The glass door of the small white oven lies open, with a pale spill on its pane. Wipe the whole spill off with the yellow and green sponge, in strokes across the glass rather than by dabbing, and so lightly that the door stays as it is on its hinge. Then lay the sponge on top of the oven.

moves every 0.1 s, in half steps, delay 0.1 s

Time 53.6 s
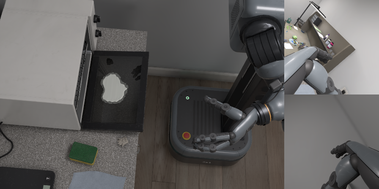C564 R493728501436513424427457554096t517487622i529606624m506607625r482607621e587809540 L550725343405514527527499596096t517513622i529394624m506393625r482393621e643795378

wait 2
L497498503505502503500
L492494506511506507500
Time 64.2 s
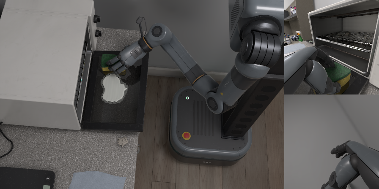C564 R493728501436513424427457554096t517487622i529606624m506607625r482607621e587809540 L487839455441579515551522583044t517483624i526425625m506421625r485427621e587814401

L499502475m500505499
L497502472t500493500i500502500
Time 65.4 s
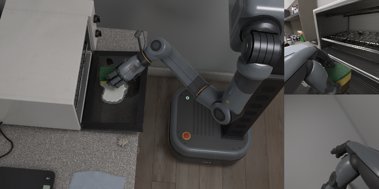C564 R493728501436513424427457554096t517487622i529606624m506607625r482607621e587809540 L486839439441579514550522584044t517484624i526425625m506421625r485427621e591812390

L497500474t500493499
L499502475t500495499i500500499m500504499
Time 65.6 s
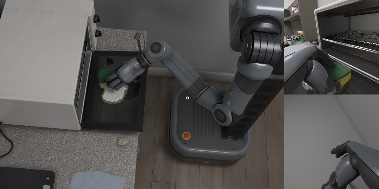C564 R493728501436513424427457554096t517487622i529606624m506607625r482607621e587809540 L486839437441579514550522584042t518482624i526426625m506421625r485427621e591812388

L499502475
L497500474t499496500i500499500m500503499
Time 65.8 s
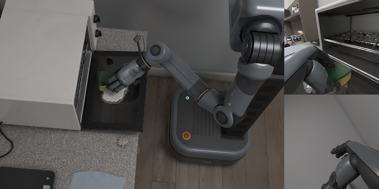C564 R493728501436513424427457554096t517487622i529606624m506607625r482607621e587809540 L485839434441579515550522584042t518483624i526426625m506422625r485427621e592811387

L497500474t499494499i500501500m500504499
L498500477t500490499i500503500m500505499
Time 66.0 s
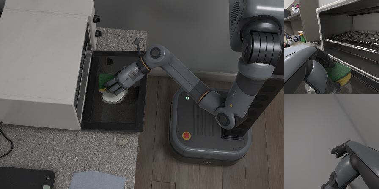C564 R493728501436513424427457554096t517487622i529606624m506607625r482607621e587809540 L485839431441579514550522584044t518484623i526425624m506421625r485427621e593811385

L498500477t500488499i500504500
L499500475
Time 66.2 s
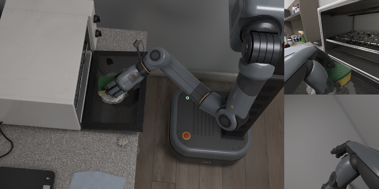C564 R493728501436513424427457554096t517487622i529606624m506607625r482607621e587809540 L485839428441579514550522584043t517483623i526425624m506421625r485427621e594810384

L499500475t500492499i500502500e500494484
L496498476498498499500t500495499i500501500m500504499e498494483
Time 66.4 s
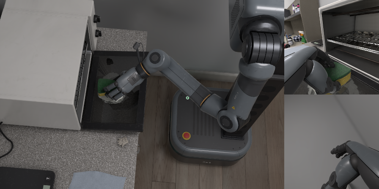C564 R493728501436513424427457554096t517487622i529606624m506607625r482607621e587809540 L485839426441579514550522584040t518481624i526427624m506422625r485427621e595810382

L494490476500500500500t499496499i500499500r500503500
L488476474500504500500t499497500
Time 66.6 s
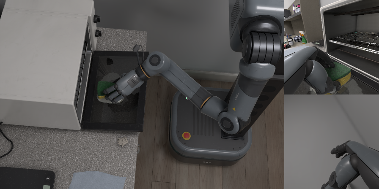C564 R493728501436513424427457554096t517487622i529606624m506607625r482607621e587809540 L484839423441579514550523584040t518481624i526427624m506422625r485427621e595809380

L483470464500508500500m500503499
L475482439502514499500t500496500
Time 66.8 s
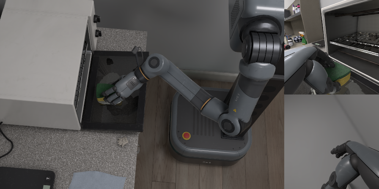C564 R493728501436513424427457554096t517487622i529606624m506607625r482607621e587809540 L483837420441579515551522583042t517483624i526426625m506422625r485428621e595808378

L469498417504520499500e510460432
L465504408504522501500e509450428
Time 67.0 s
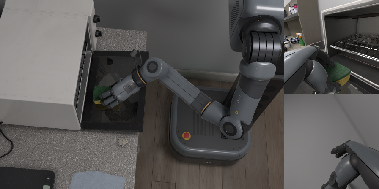C564 R493728502436513424427457554096t517487622i529606624m506607625r482607621e587809540 L480835414442580518555522581044t517484624i526425625m506421625r485428621e595806373

L472510420502520501500t500494499e507458444
L486524453502512501500t500493499i500501500m500504499e507480475
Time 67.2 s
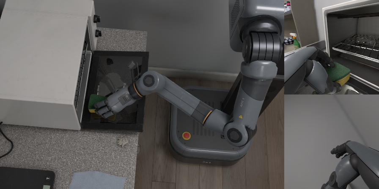C564 R493728501436513424427457554096t517487622i529606624m506607625r482607621e587809540 L476835404444579524562520576045t517484624i526425625m506421625r485428621e596800365

L496530484
L502520509t500491499i500502500m500505499
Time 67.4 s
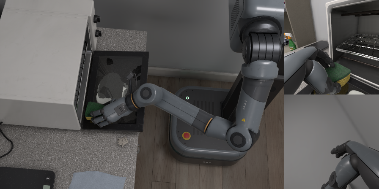C564 R493728501436513424427457554096t517487622i529606624m506607625r482607621e587809540 L475838398446579528566520573044t517484624i526425625m506421625r485428621e597798361

L504508522
L503504526
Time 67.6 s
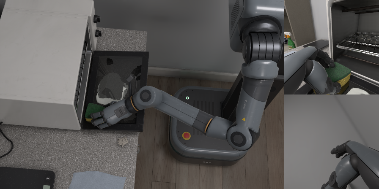C564 R493728501436513424427457554096t517487622i529606624m506607625r482607621e587809540 L475840398445579528566520572044t517483624i526425625m506421625r485428621e597798362

L501502525t500494500i500501500
L501502525t500495500m500504500
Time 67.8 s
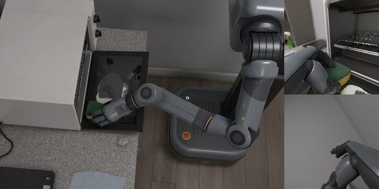C564 R493728501436513424427457554096t517487622i529606624m506607625r482607621e587809540 L475840401445579528566520573042t517482624i526426625m506421625r485428621e597800364

L501502527t500496500
L501500525i500500499
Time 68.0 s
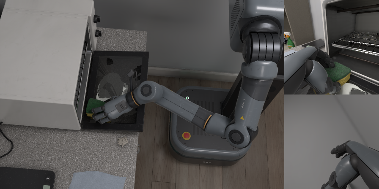C564 R493728501436513424427457554096t517487622i529606624m506607625r482607621e587809540 L475840404445579528566520573043t517483624i526426625m506421625r485428621e597801365

L501500525t500496499e492504506
L501502525i500499500m500504499
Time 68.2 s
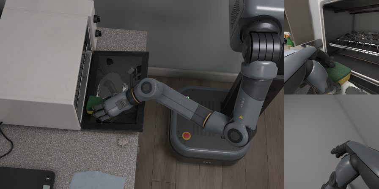C564 R493728501436513424427457554096t517487622i529606624m506607625r482607621e587809540 L475840407445579528566520573044t517483624i526425625m506421625r485428621e596802367

L502502523i500501500
L501502525t500491499i500503500m500505499
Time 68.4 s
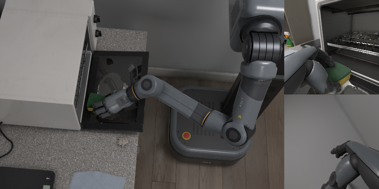C564 R493728501436513424427457554096t517487622i529606624m506607625r482607621e587809540 L476840409445579527566520573045t517484624i526425624m506421625r485428621e595802368

L501500525t500487499i500505500m500506499
L501500525i500505500m500507499
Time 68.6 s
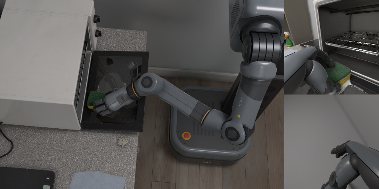C564 R493728501436513424427457554096t517487622i529606624m506607625r482607621e587809540 L476840412445579528566520573045t517484624i526425624m506421625r485428621e595803369

L501502525t500490499i500503500m500506499
L501502525t500494499m500505499
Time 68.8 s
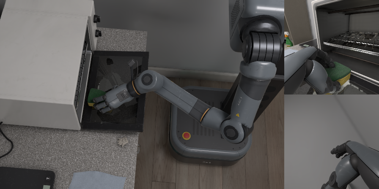C564 R493728501436513424427457554096t517487622i529606624m506607625r482607621e587809540 L476840415445579528566520573039t517480624i526427624m506422625r485428621e594804370

L502502523t500496499i500501500
L501502525t500497500m500504499e492504508
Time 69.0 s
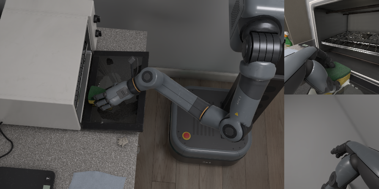C564 R493728501436513424427457554096t517487622i529606624m506607625r482607621e587809540 L476840418445579528566520573039t517480624i526427625m506422625r485428621e594805372

L501502525i500500499
L501502525t500497500i500499500
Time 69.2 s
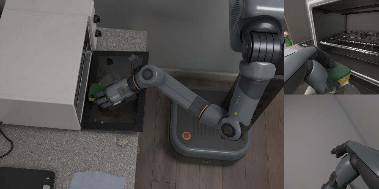C564 R493728501436513424427457554096t517487622i529606624m506607625r482607621e587809540 L476840420445579528566520573041t517481624i526427625m506422625r485428621e593805373

L501502525
L503502526m500504499
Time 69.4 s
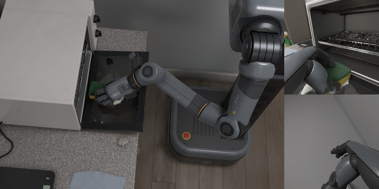C564 R493728501436513424427457554096t517487622i529606624m506607625r482607621e587809540 L477840423445579527566520573043t517483624i526426624m506422625r485428621e592806375

L503502526
L501500525t500496499
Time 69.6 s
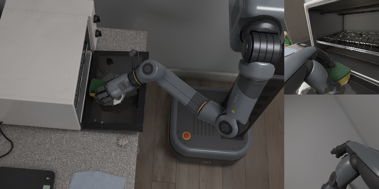C564 R493728501436513424427457554096t517487622i529606624m506607625r482607621e587809540 L477841426445579528566520573044t517483624i526425625m506421625r485428621e592807376

L501500525
L501502525
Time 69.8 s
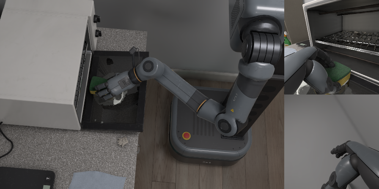C564 R493728501436513424427457554096t517487622i529606624m506607625r482607621e587809540 L477840428445579527566520573044t517483624i526425625m506421625r485428621e591808378

L501502525t500494500i500502500
L501502525t500491499i500503500m500506499e489504511
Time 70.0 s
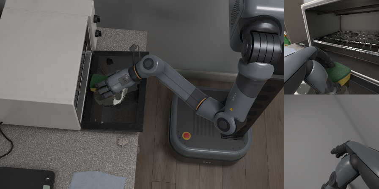C564 R493728501436513424427457554096t517487622i529606624m506607625r482607621e587809540 L477840431445579528566520573045t517484624i526425625m506421625r485428621e591808380

L501502525t500490499
L501502525t500492499m500505499
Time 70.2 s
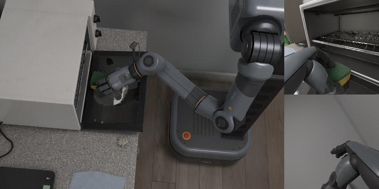C564 R493728501436513424427457554096t517487622i529606624m506607625r482607621e587809540 L478840434445579527566520573044t517483624i526425625m506421625r485428621e590809381

L501502525t500494500
L500502523t500495500i500501500
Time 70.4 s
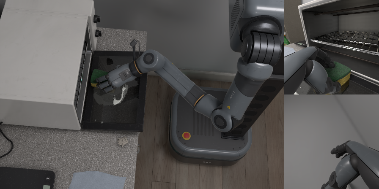C564 R493728501436513424427457554096t517487622i529606624m506607625r482607621e587809540 L478841437445579527566520573042t517482624i526426625m506422625r485428621e589810383

L501502519t500496500
L501502511m500504499
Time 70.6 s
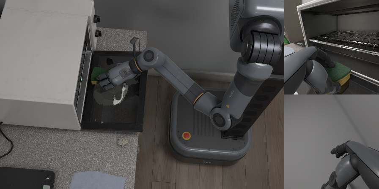C564 R493728501436513424427457554096t517487622i529606624m506607625r482607621e587809540 L478840439445579527566520573042t517482624i526426625m506422625r485428621e588810384

hold
Lt500496499i500500499
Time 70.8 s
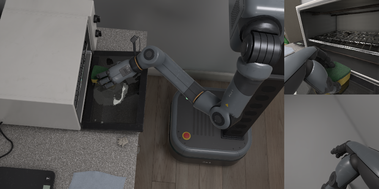C564 R493728501436513424427457554096t517487622i529606624m506607625r482607621e587809540 L478840440445579528566520573043t517483624i526426625m506421625r485428621e588810385

hold
hold
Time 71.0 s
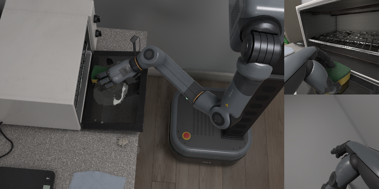C564 R493728501436513424427457554096t517487622i529606624m506607625r482607621e587809540 L478840440445579528566520573044t517483624i526425625m506421625r485428621e588810385

Lt500494499i500501500
Lt500492499i500503500m500505499
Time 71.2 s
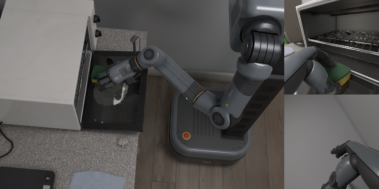C564 R493728501436513424427457554096t517487622i529606624m506607625r482607621e587809540 L478841440445579528566520573044t517484624i526425624m506421625r485428621e588810385

Lt500488499i500505500m500506499
L504500501t500488499m500507499
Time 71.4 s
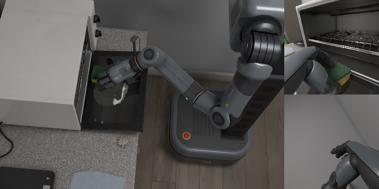C564 R493728501436513424427457554096t517487622i529606624m506607625r482607621e587809540 L478841440445579528566520573044t517483623i526425624m506421625r485428621e588810385

L520498503500494500500m500506499
L534498505498490499500t500494499i500502500m500505499
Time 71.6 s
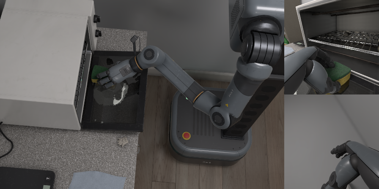C564 R493728501436513424427457554096t517487622i529606624m506607625r482607621e587809540 L478840441445579528566520573040t517480624i526427624m506422625r485428621e588810385

L542496507498490499500t500496499i500501500
L544496508498490499500t499497500i500501500m500504499e523504508
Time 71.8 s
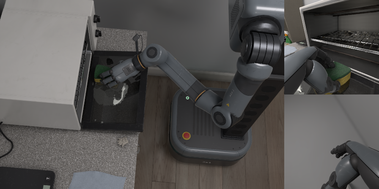C564 R492728501436513424427457554096t517487622i529606624m506607625r482607621e587809540 L482840441444579525563521575038t518479624i526427624m506422625r485428621e590811386

L544496508498488499500t499497500i501500500e521504508
L544496508500488500500
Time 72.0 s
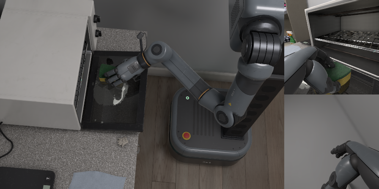C564 R493728501436513424427457554096t517487622i529606624m506607625r482607621e587809540 L486839442443579522560521577041t517481624i526427625m506422625r485428621e593812387

L542498505500488500500t500496499m500504499
L539496500498488499500
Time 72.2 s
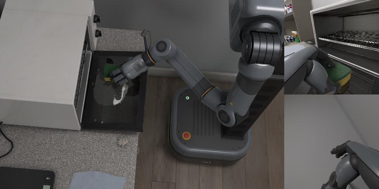C564 R493728501436513424427457554096t517487622i529606624m506607625r482607621e587809540 L491839443442579520557522579043t517483624i526426625m506422625r485428621e596812389

L534498489498490499500
L525498478500492500500m500504499
